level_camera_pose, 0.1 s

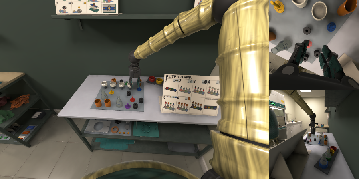R 2 492 648, 0 100 0, 98 0 22, 46. Base. Head -13 40. Camera 646, 0 64 76, 100 0 0
R500623412500600500598500522046 B500500500 E500500

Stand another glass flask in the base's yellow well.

R489623404500600500597500522046
